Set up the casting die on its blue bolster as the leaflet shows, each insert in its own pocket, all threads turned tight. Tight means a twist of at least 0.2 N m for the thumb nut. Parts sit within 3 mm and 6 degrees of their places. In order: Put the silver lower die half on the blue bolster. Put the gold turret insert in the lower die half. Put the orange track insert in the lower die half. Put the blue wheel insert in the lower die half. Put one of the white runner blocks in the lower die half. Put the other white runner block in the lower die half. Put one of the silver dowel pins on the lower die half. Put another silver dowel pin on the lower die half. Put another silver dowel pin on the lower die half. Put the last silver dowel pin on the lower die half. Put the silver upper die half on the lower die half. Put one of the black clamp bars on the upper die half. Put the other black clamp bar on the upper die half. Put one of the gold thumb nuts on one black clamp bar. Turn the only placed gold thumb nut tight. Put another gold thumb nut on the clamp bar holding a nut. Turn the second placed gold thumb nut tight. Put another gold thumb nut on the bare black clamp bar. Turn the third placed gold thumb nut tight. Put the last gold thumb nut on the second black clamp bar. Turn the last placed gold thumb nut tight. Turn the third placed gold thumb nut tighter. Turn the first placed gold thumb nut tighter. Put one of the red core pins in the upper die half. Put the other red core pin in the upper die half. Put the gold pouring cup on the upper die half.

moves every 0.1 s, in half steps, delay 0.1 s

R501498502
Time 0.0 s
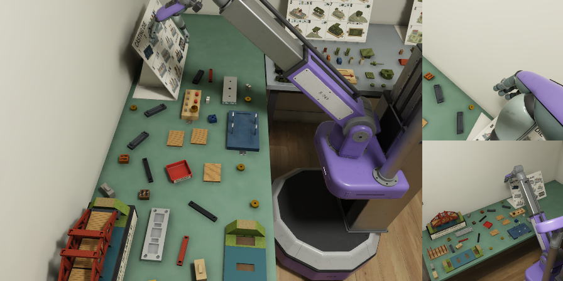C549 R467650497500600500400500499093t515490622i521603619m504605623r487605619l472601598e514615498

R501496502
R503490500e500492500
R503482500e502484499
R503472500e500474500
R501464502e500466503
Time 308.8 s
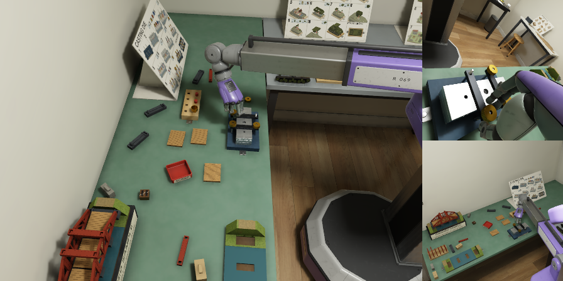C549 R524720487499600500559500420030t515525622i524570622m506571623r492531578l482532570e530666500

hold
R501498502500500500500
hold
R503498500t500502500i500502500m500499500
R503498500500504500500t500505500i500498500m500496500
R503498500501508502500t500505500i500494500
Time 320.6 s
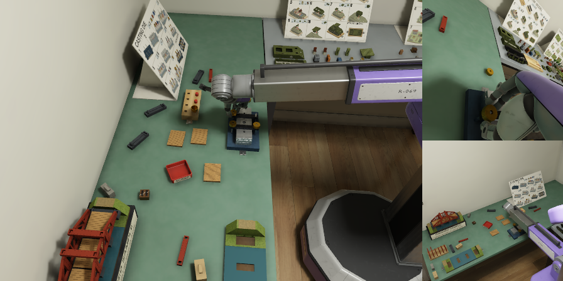C549 R524721487501600499558500581025t513526621i524566622m505567623r493529564l483531556e538666458

R504496505501424502500i500503501m501502500l500500508
R504496502501464502500t502500500l500500509
Rt501500500r499502506l500501509
Ri500501500r500501503
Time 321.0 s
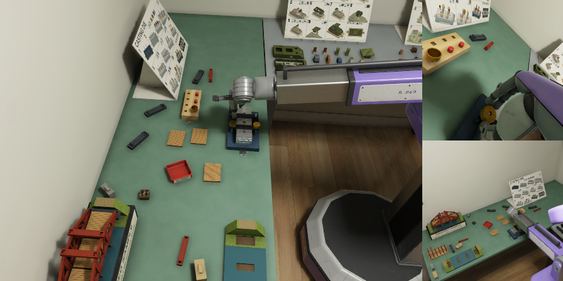C549 R524721487501600500500500600030t514525622i524569623m506570623r492529573l482531564e552666457

Rr500501503l500501503
R501498502500502500500t500503500i500496500m500497500l500501502
R501498502500506500500t500505500i500494500m500496500
R501500502501508502500i500494500m500496500
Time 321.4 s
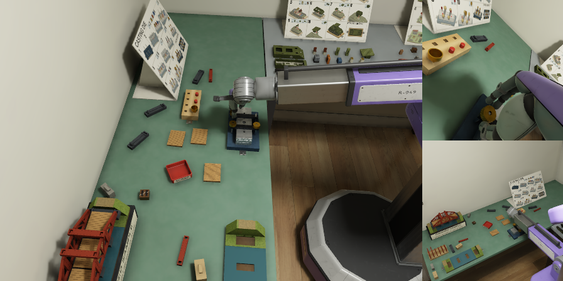C549 R524720487500600500499500600029t515525622i524569623m506570623r492531578l482532569e553666457

R501500502501510502500t501500500i500495499m500496500
R501498502500510500500t501499500m500496500
R501498502500510500500t501505499i500497500m500499500
R501498502500526500500t501514496i499494499m500497498r500499497l501499498
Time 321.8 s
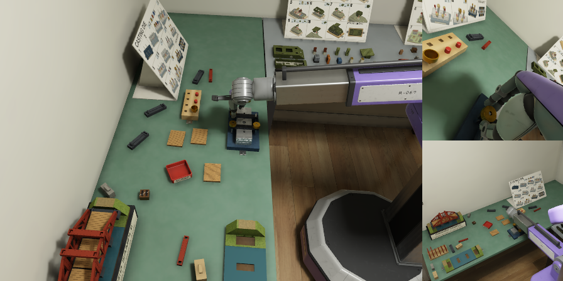C549 R524721487500600501505499600022t515526622i524563623m506564623r492531578l482532570e551666456

R502498499500558500500t502520493i499491498m500494497r500499496l501499496
R500498500498586501500t502520493r500499496l502499496
R500498500500600500500t503520493i498490497m500493497r500499496l502499496
R501498502500602500500t504519493r500499496l501500496
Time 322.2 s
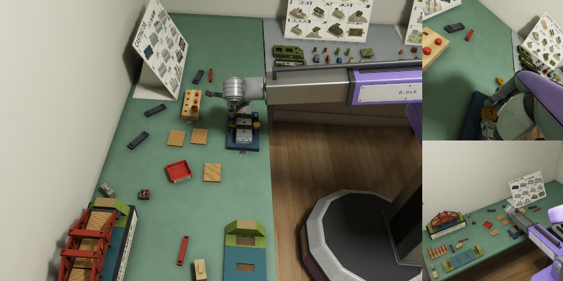C549 R524721487500600500530500595018t514529621i524561623m506563622r492530575l482531567e542666457

R502498503499602498500r500499496l501499496
R504496502499586498500r500499496l501499496
R504496502499550498500r500499496l501500496
hold
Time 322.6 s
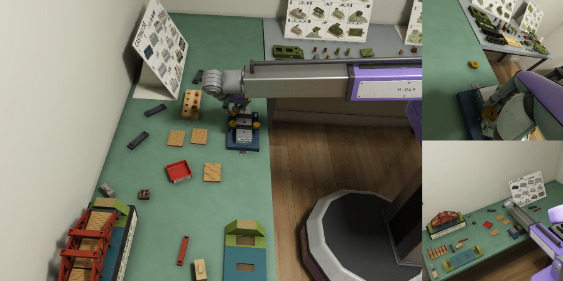C549 R524721487499600501583500555017t513530621i524561622m506563622r492529571l484531562e527666466

Rt505516495i498492498m499494498r500499496
Rt505518494i498491498m499493498r500500496l500500498
Rt504515495i499492498m500494498r500500497l500500499
Rt501506498i500497499m500498499r500501500
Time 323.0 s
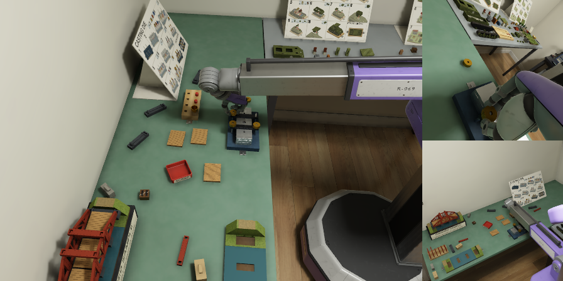C549 R524721487500600501590500543017t515529622i523561623m506563622r492528567l484531558e526666468

Rt499500500i501500500m501501500r500500502l500500502
Rt499500500i500501500
Rt499500500i500501500m500502500
Rt500500499i499501500
Rt500498499i500503500m500503500
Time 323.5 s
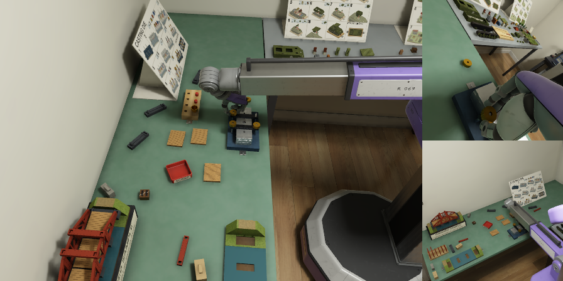C549 R525721487500600500590500543021t514527622i524562623m506564622r492528568l483531559e526666468

Rt500495499i500508500m500507500r500501502l500500502
Rt501494500i500509500m500507501r500500503l499501505
Rt501496501r500501503l499500505
R501496502t501499501i500504500r499501503l500500506
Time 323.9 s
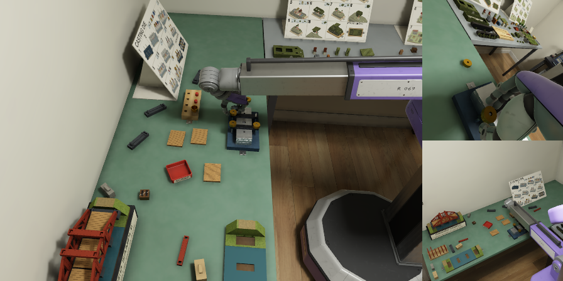C549 R525721488500600500590500543034t514522621i524570623m506571622r492529571l483531562e526666468

R501482502m500501500r499501503l500501507
R501466502500496500500m500501500r499501503
R507466510500472500500r500501503
R511476519500442500500r500501502
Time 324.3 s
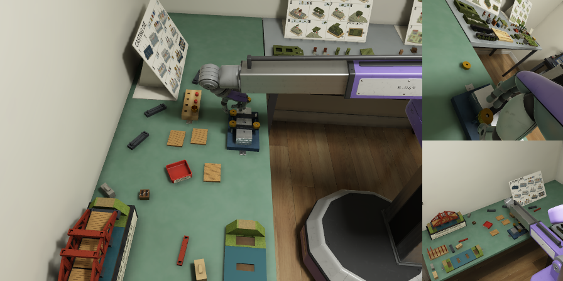C549 R524718488500600500590500544036t515522622i524573623m506573623r491530575l482531568e526664468

R519488529500416500500l500501502
R521494535501400502500l500501502
R522496536501390502500
R521496539501388502500
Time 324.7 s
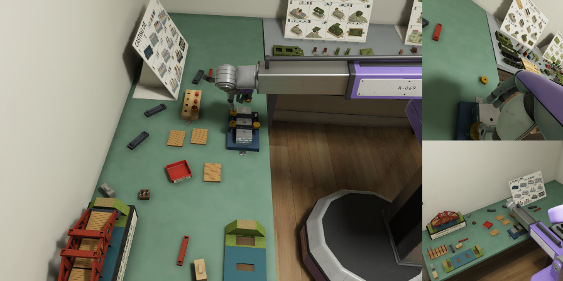C549 R527715492500600500558500582036t515522622i524573623m506573623r491531578l482532570e538661464

R521496539501386502500
R523496538501386502500
R523498538501386502500
R523498538501386502500
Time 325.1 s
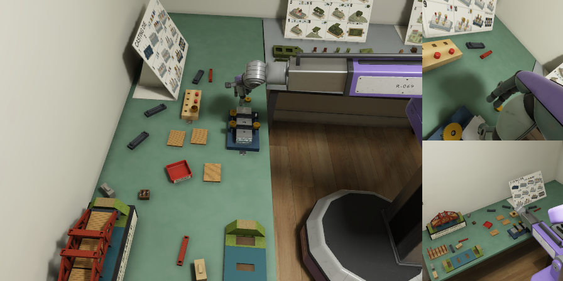C549 R531715500501600500476501597036t515522622i524573623m506573623r491531578l482532570e562660468

R521498539500390503500
R521498539500394503500
R520500537500398503500
R520502537500398503500
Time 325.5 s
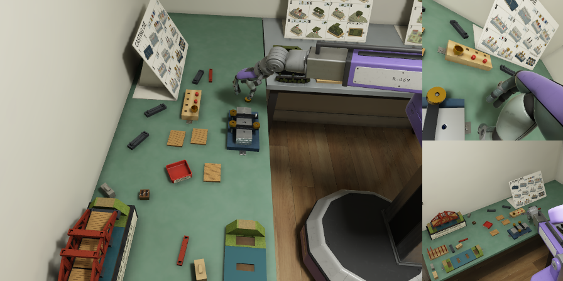C549 R535715507502600500417501556036t515522622i524573623m506573623r491531578l482532570e581660483

R519504539500396503500
R519508539498390504500
R520514540497388502500
R520520540497386502500
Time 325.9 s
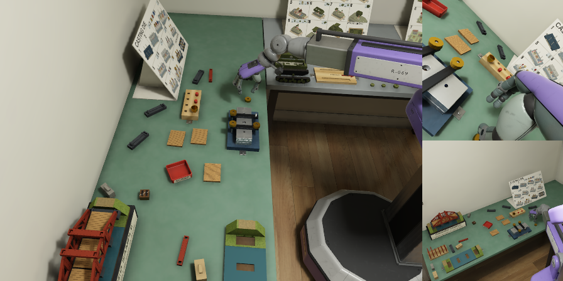C549 R538716513501600501400501497036t515522622i524573623m506573623r491531578l482532570e586661504

R519530539498394501500
R515542534497404500500
R512550526497426500500
R509554518497452500500
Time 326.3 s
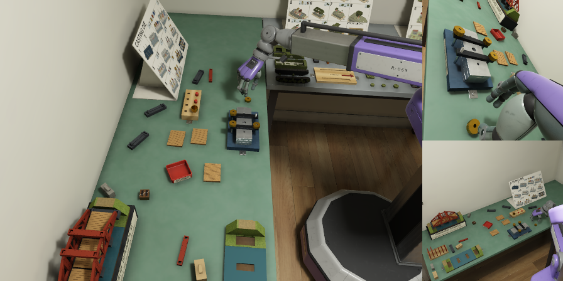C549 R542722520500600501426501432036t515522622i524573623m506573623r491531578l482532570e579667526

R506542508499476498500
R504522502499490498500
hold
hold
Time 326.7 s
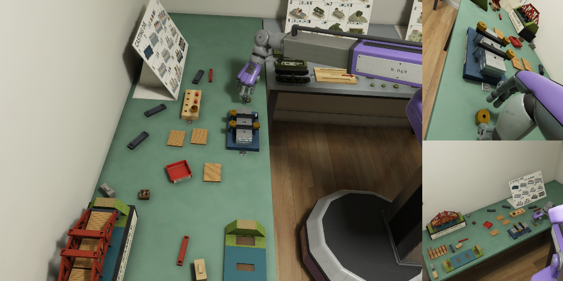C549 R543730523500600500444500417036t515522622i524573623m506573623r491531578l482532570e574674532

hold
R498510501
R498522501
R498526501
R500518500
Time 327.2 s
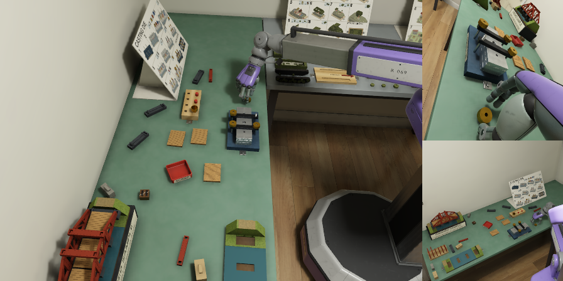C549 R542733523500600500444500417036t515522622i524573623m506573623r491531578l482532570e574676533

R502510499
hold
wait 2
Rt500504500i500498500m500497500
Rt500506500i500497500m500495500
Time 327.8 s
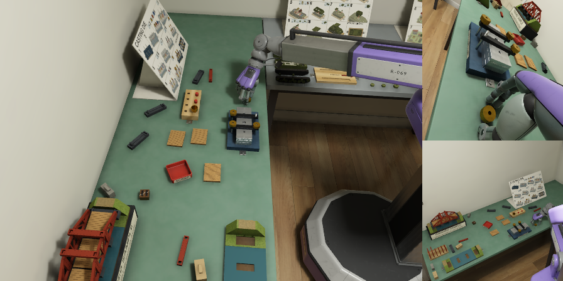C549 R542735523500600500444500417036t515522622i524573623m506573623r491531578l482532570e574679533

Ri500497500
Rt500505500i500497500m500495500
Rt500505500i500497500m500495500
Ri500497500
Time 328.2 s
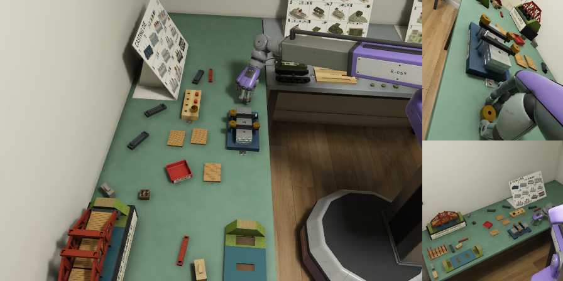C549 R542735523500600500444500417025t515528622i524569623m506567623r491531578l482532570e574679533

Rt500505500i500497500m500495500
Rt500500499i500497500m500501500
Ri500497500
Ri500496500m500501499
Ri500496500
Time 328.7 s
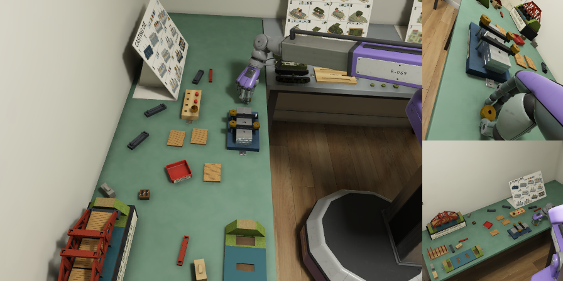C549 R542735523500600500444500417021t515529622i524565623m506566623r491531578l482532570e574679533

Rt500504499i500500499m500497499
Rt501508498i499499499m500496499r500499496l501499497
Rt501506499i499500500l501499496
R500492500t501506498i499498499r500499496
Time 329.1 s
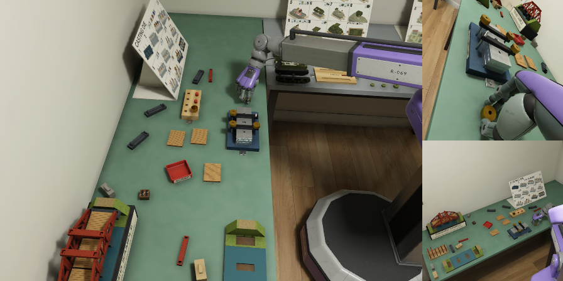C549 R542735523500600500444500417020t515530622i524564623m506565622r491531578l482532570e574679533

R500480500t500506498i500497499m500496499r500499496l501499496
R500462497500498500500t500507498i500496499m500495499r500499496l502500496
R502444493500494500500r500499496
R503428480500482500500t500508498r500499496l501500496
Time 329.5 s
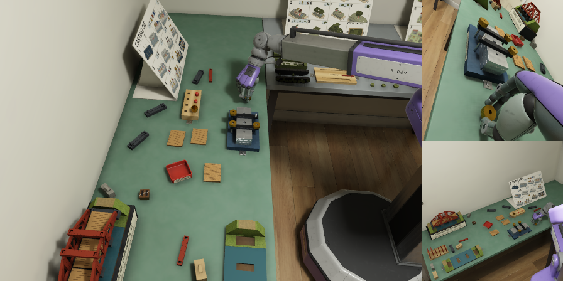C549 R542732523500600500444500417019t515531621i524564623m506565623r492530573l483531564e574676533

R506418461500464500500r500499496l501500496
R508424437500440500500t500509497i499496499m500495498r500499496
R510442413500418500500t500510497i499495499m500494498r500499496l500500497
R511466397499402498500t501511497r500500496
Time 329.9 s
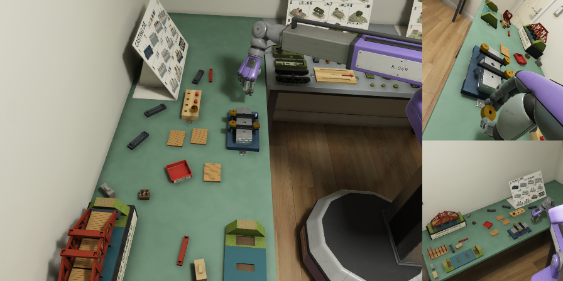C549 R543718516500600501464500407018t515531621i524564623m506565623r492528568l484531559e570663528

R512484392499398498500
R511496400499406498500m499493497r500500497
R510500416499420498500
R507502432499436498500
